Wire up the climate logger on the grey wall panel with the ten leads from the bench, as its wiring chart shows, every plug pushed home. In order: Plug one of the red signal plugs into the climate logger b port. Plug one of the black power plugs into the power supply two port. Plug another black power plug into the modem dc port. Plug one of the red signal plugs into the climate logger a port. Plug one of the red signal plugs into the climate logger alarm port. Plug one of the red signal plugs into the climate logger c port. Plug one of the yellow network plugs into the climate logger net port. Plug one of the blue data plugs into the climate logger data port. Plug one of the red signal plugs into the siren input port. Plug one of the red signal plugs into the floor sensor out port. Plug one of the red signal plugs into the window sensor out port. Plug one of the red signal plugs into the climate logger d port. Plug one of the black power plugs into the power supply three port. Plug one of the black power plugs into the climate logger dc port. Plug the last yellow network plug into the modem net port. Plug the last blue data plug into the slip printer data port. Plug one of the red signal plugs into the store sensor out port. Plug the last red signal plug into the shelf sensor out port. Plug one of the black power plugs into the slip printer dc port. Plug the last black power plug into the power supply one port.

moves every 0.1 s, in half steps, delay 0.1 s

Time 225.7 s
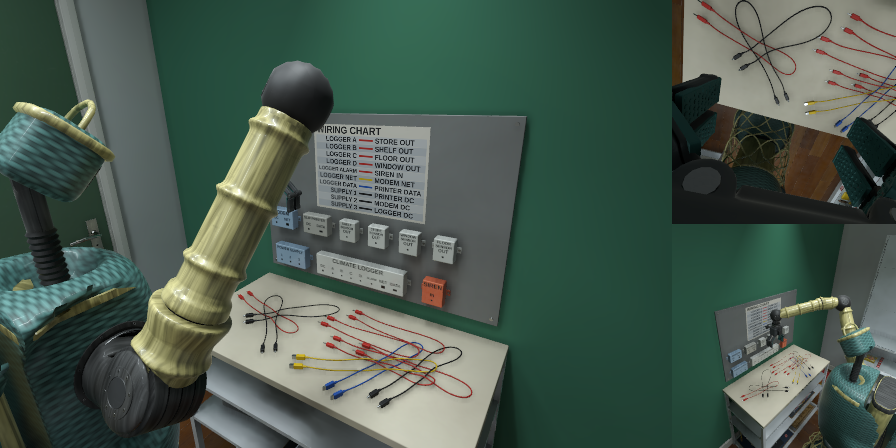C520 R454586524500600500584500445112e483506410

hold
R500496500
R500486500e500486500
R499472501e500470500
R497458500e500460500
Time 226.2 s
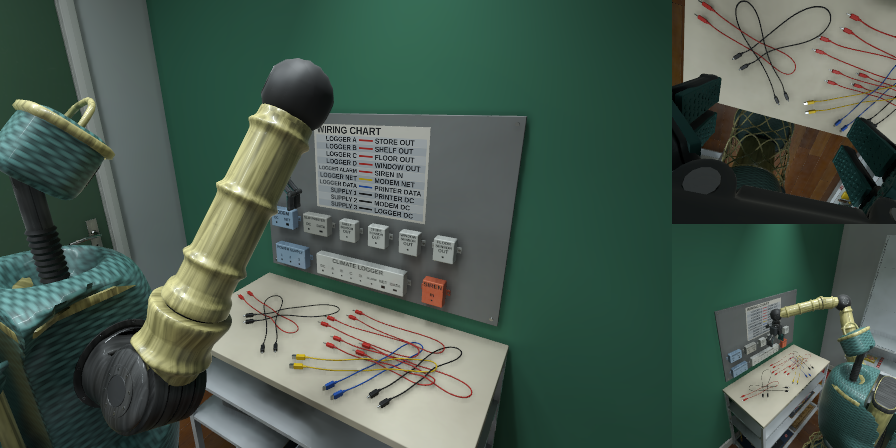C520 R454583524500600500584501445112e483503410

R497450500e499458499
R500448500e497456497
R500454500e499458499
R500460500e500460500
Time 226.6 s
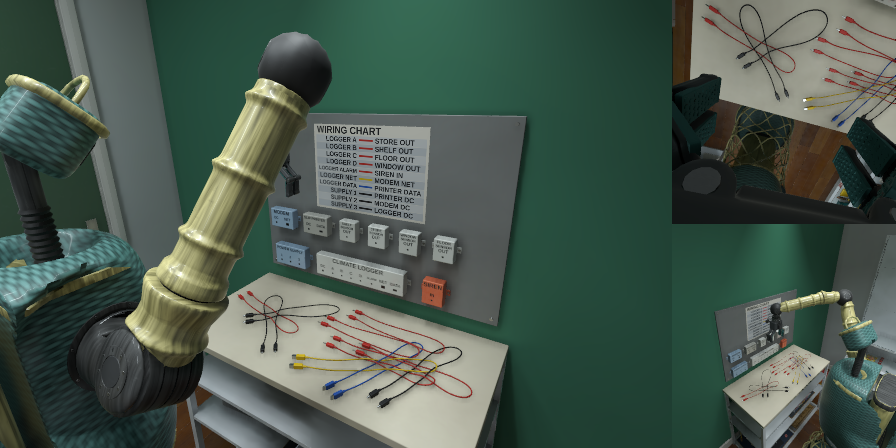C520 R454572524500600500584501445112e483493409

R500462500e500460500
R500460500e500460500
R499460499e500460500
R499462499e500460500
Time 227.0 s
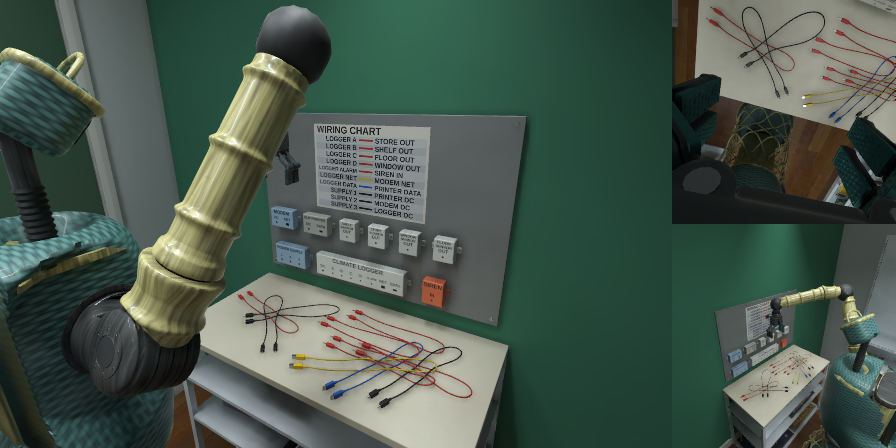C520 R454563524500600500584500445112e483485409

R499460501e500460500
R499462501e501460501
R500460500e500458500
R500464500e501458501
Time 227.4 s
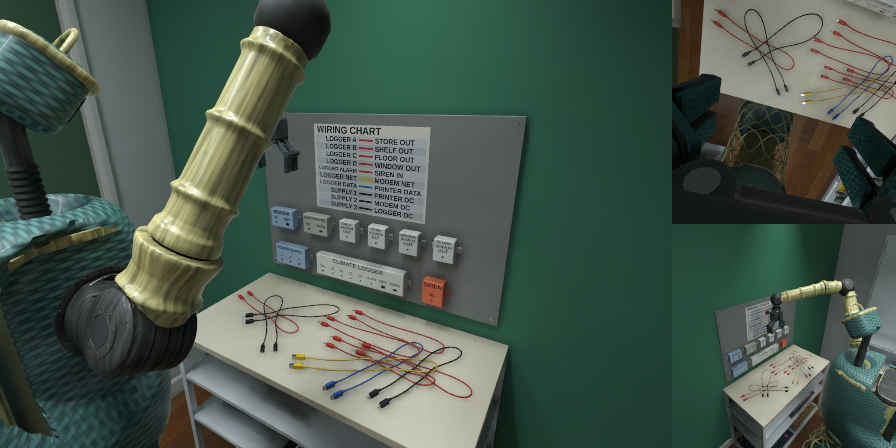C520 R454555524500600500584500445112e483476409

R499472499e503464503
Re501480501
hold
hold
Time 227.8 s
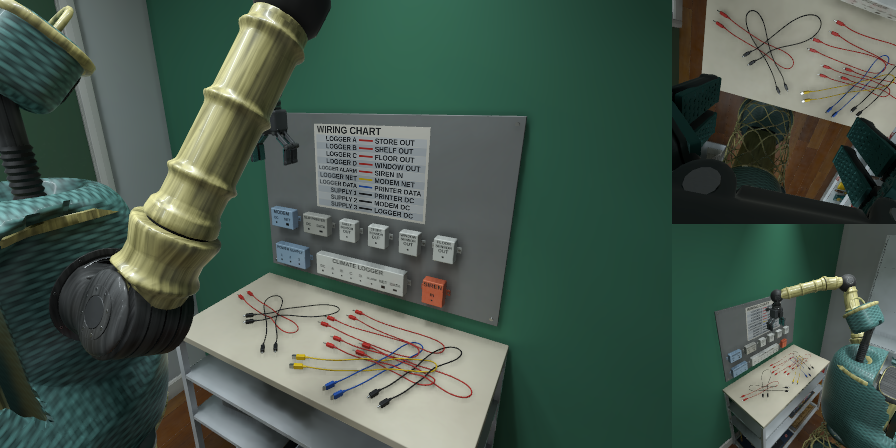C520 R454552524500600500584500445112e483471410

R499496501
hold
hold
E507495
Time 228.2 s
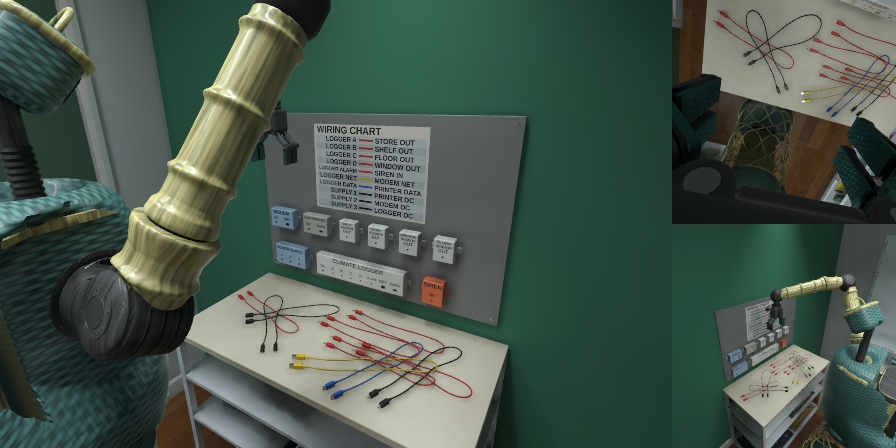C520 R453551524500600500584500445112e483471410

E517488
E521485
hold
hold
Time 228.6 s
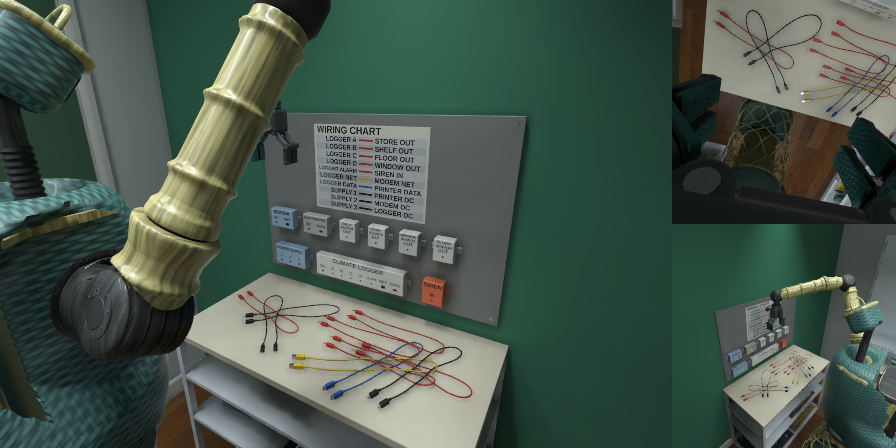C520 R454551524500600500584500445112e483471410

hold
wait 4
R500500500
R504502499
R510508497500496500500e502500496
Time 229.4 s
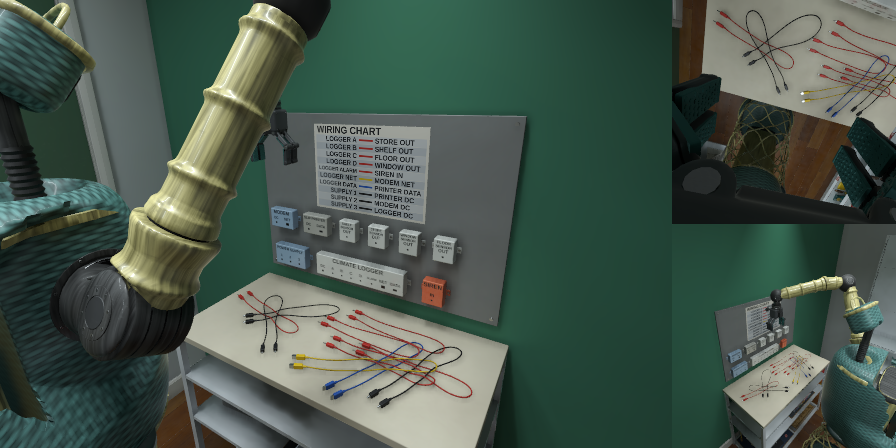C520 R454551524500600500584500445112e483471410

R518518493498494501500e501498494
R528524490498492501500e499496493
R535532486498490501500e498496488
R544538481498488501500e498496486
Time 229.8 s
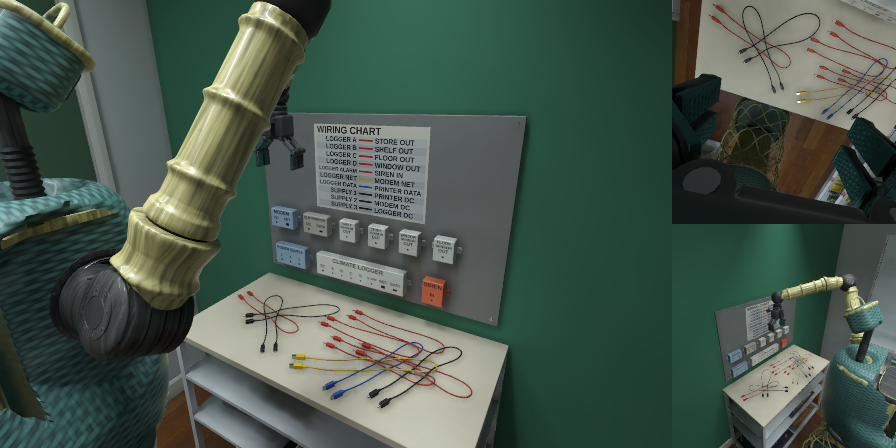C520 R460557522499600499587501450112e483470408

R553544476498486501500e499494483
R559548471500484503500e499492480
R567552465500482503500e499492477
R573554457500482503500e498492476
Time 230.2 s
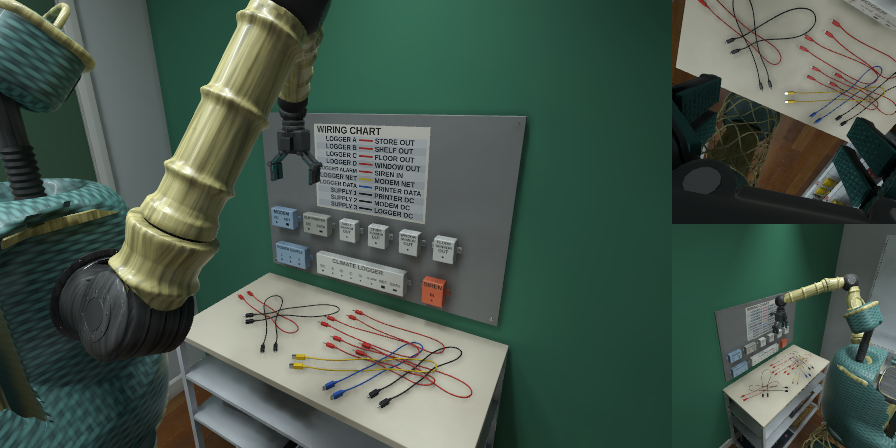C520 R473567516497600498592503461112e484469404

R577558449500480503500e497492474
R581560441501480502500e495492473
R585560434501480502500e496490470
R586560425503480503500e496490470
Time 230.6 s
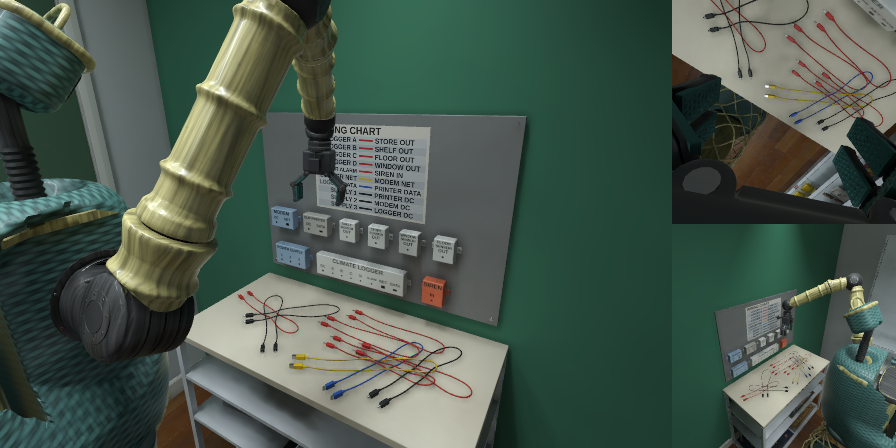C520 R491581504494600499597505476112e484468398

R584558420504480502500e494490468
R582556414506480501500e493490467
R578554406506480501500e492490468
R574552402504482499500e492490468
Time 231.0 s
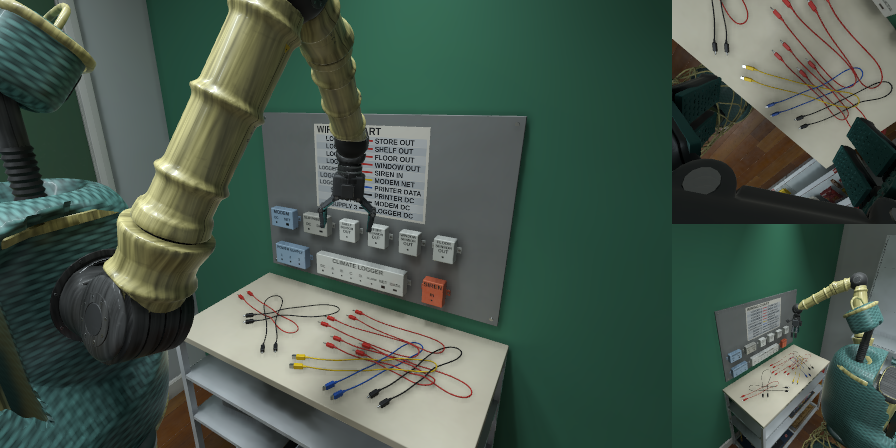C520 R509594485492600502599508491112e484466390

R569550398504484499500e493492470
R562546396506484498500e490490469
R556544396506484498500e488490471
R549538399506486495500e490492472
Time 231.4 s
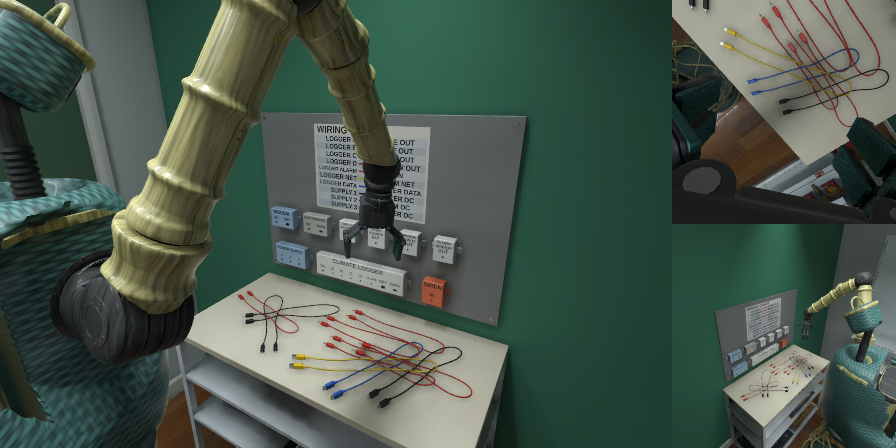C520 R523604462491599506600508504112e484465382

R541536403505486493500e491492474
R534532406503488495500e491494476
R526528413503490495500e491496479
R520524421503490495500e490496482
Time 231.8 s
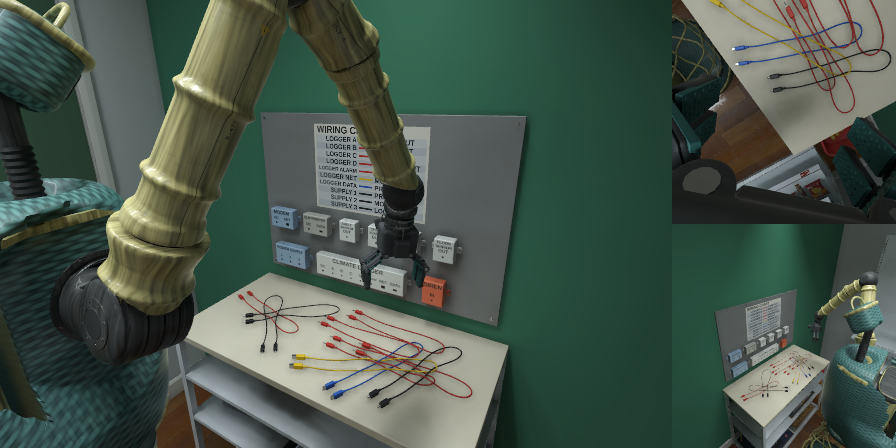C520 R532612441494599510599504514112e483464375

R516522429502492496500e491496486
R511518439502494496500e494496490
R509514448502494496500e492496491
R505510459e495498494
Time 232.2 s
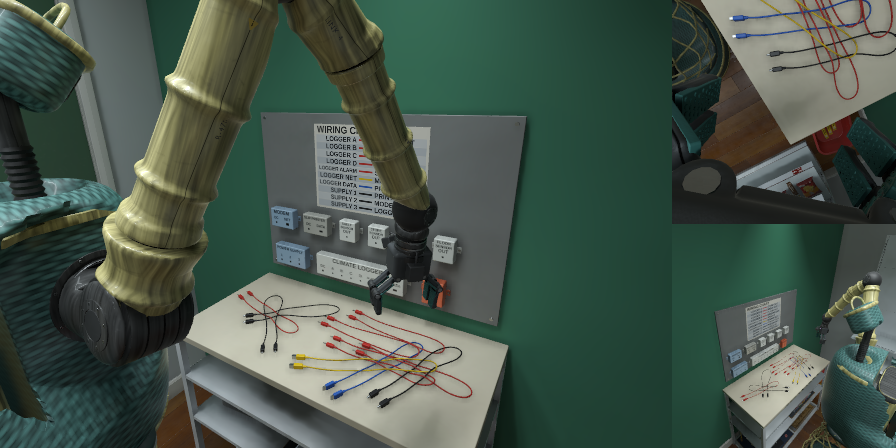C520 R535616427496599512598501520112e482464371

R503508472499498498500e496500498
R503504485499498498500
R501502494
R499500498
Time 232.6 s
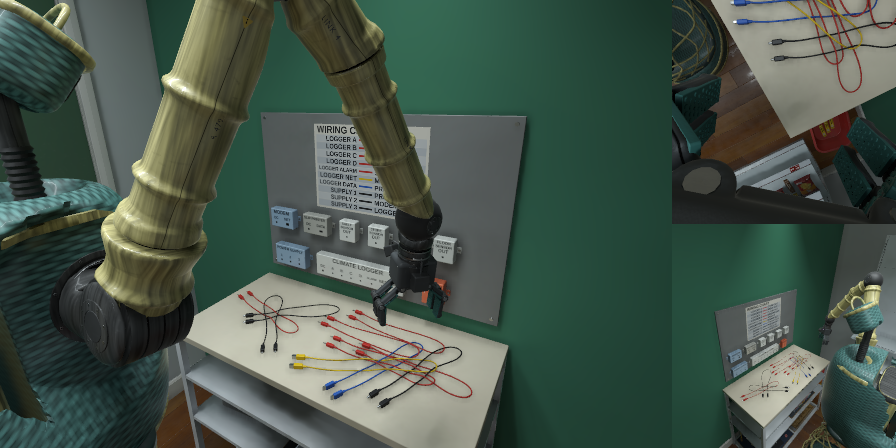C520 R535617423497599512598500521112e482464370

hold
hold
hold
hold
R489504515500498500500
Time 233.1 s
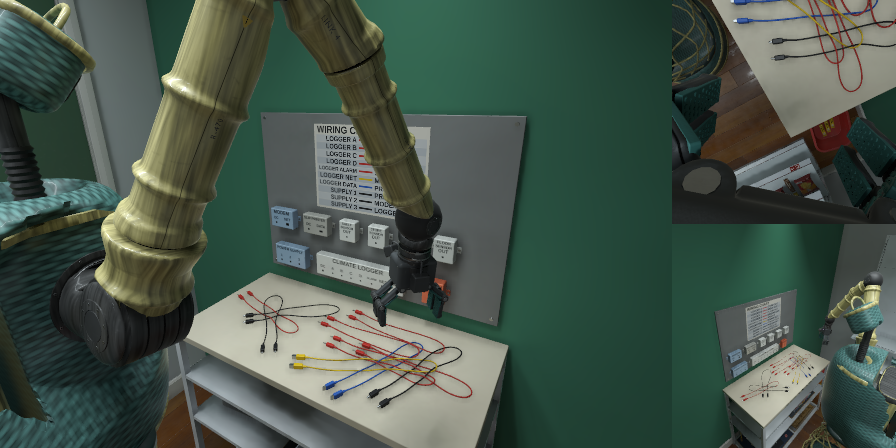C520 R535617423497599512598500521112e481464370

R473510533500496500493
R454516557499494498500
R438522578500494500488
R427526590500492500500
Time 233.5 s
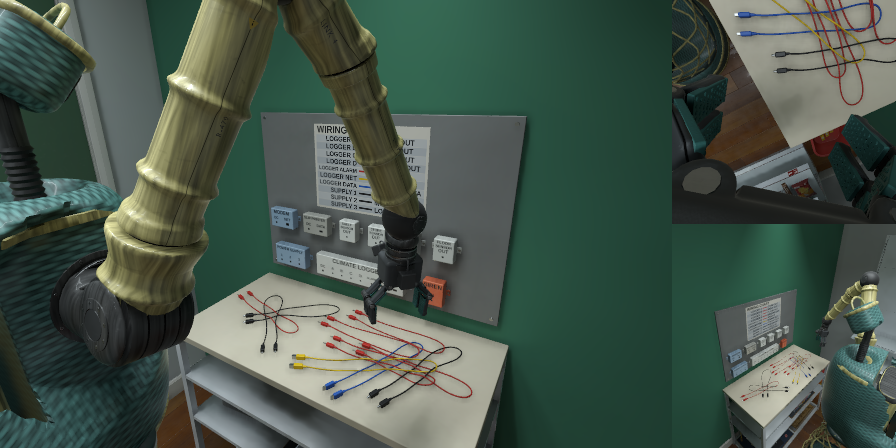C520 R526621435497599511597500525099e481464380

R423528595502490499495
R422528597503490500500
R422528597501490502494
R425526597501490502500
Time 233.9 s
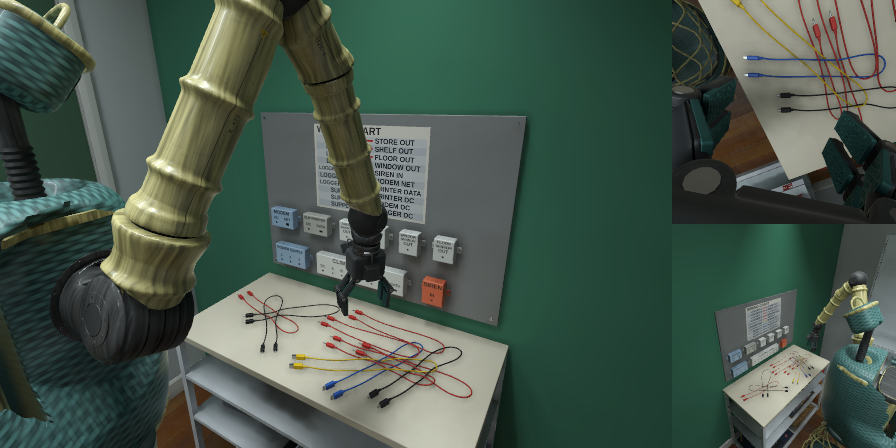C520 R510627455496599511595500532087e478465400

R423528598503490500495e479516590
R423528598503492500500
R422528597501492502494
R423528598501490502500
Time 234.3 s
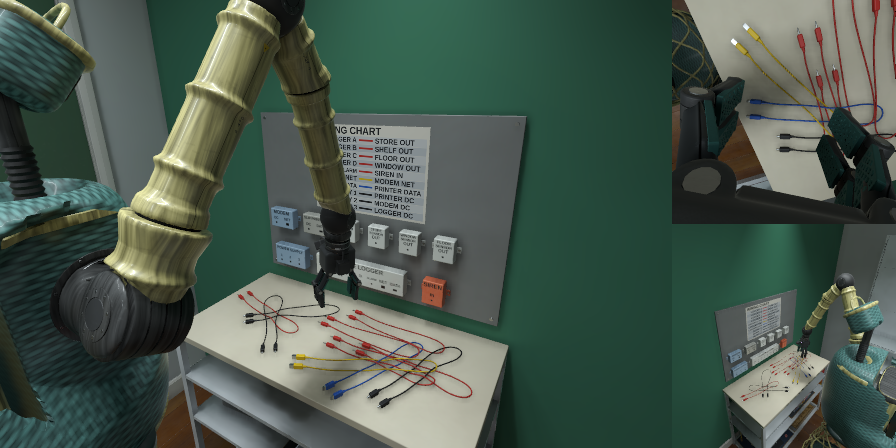C520 R493633476496599510593500538076e472469420

R425528597503490500495
R423528598503490500500
R422526597501490502494
R423526598501490502500
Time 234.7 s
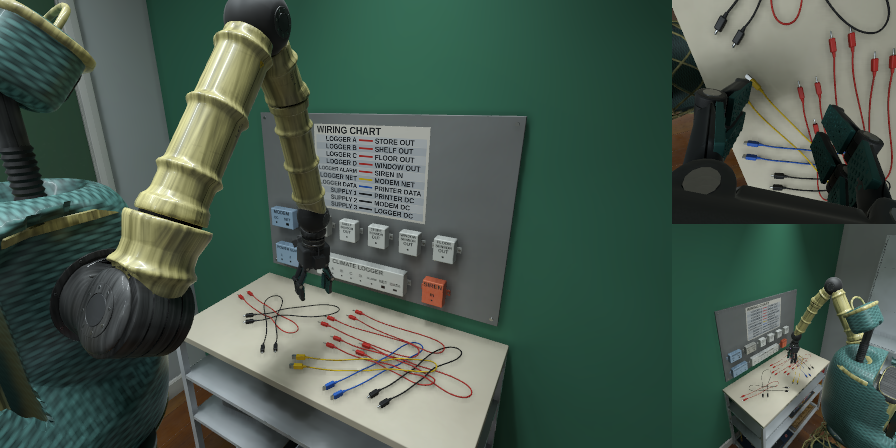C520 R476640497495599510589500545064e463476439

R423528598503490500494
R423530598503492500500
R423528598501492502495e451540569
R424528600501490502500e449542566
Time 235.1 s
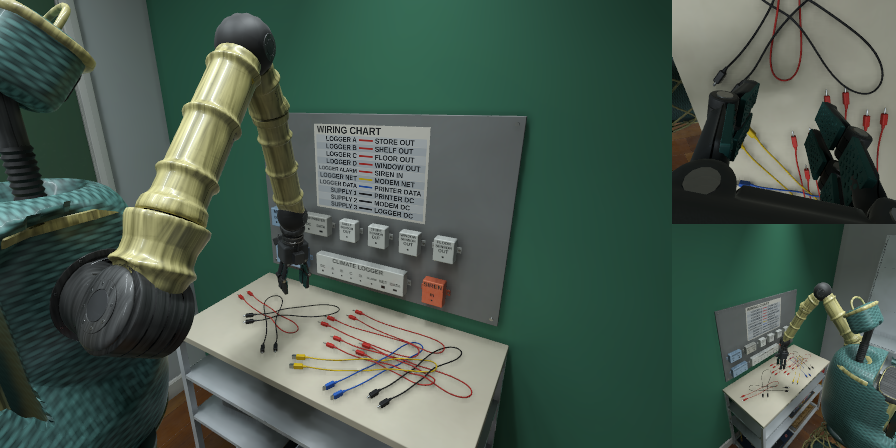C520 R459646518494599509586500551053e452484455

R424528600503490500494
R425528597503490500500
R425528597503490500495
R423528598501492502500e471554556
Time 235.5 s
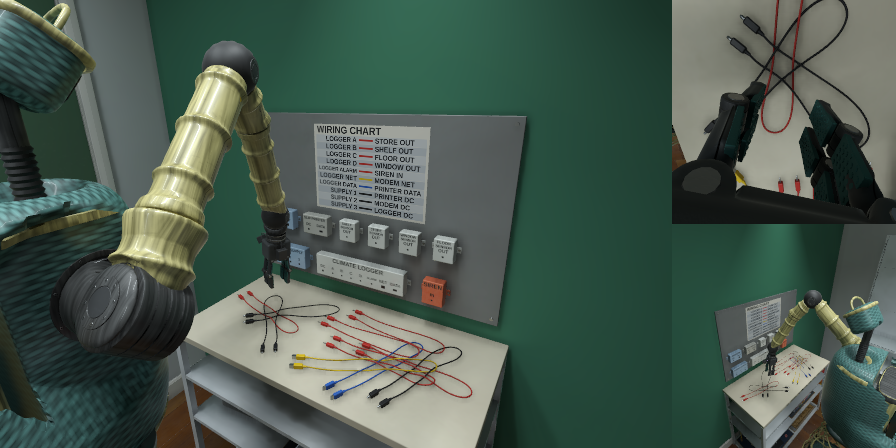C520 R443653539493599509582500557041e441494469

R424528600503492500494e493560550
R424528600503490500500e513566547
R425528597502490499495e524574548
R428524594503492500500e526576546
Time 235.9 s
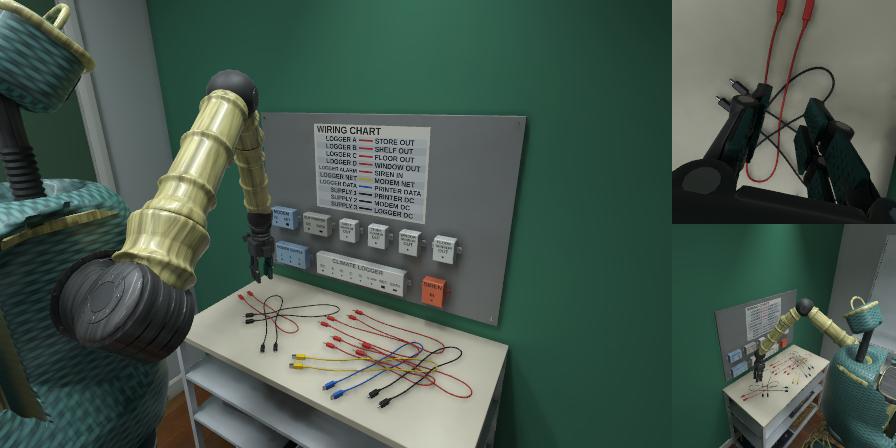C520 R426659560493599508578500563029e441509480

R432524588503492500500e522576542
R451518567503494500500e518564531
R469510544503496500500e517544520
R487502522
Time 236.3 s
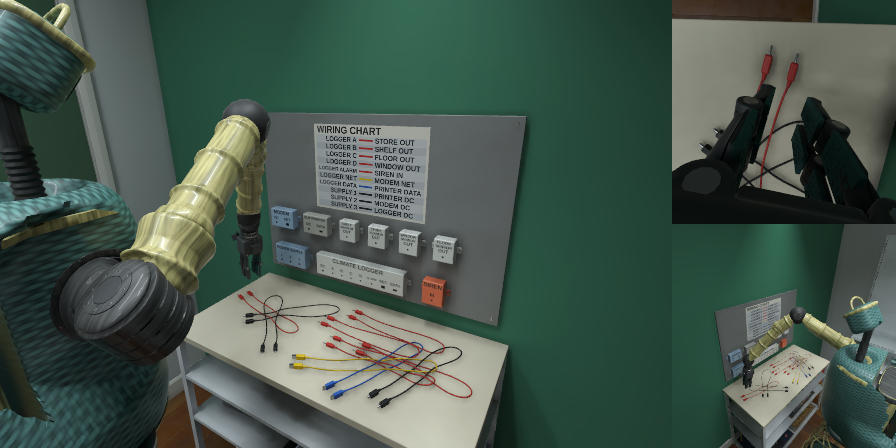C520 R414663575492599508575500566030e445523487

hold
R500500500
hold
R500502500
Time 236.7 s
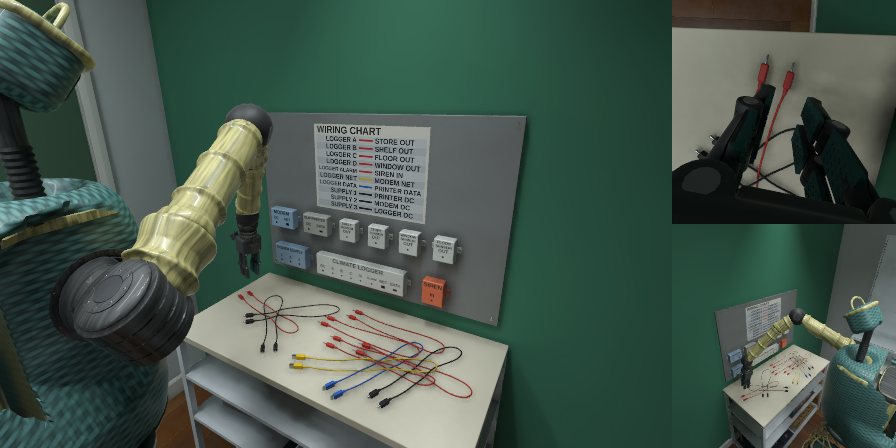C520 R414663576492599509575500566030e445523487

R504510502e511512504
R508522504e522526508
R509540505e526540512
R509552505
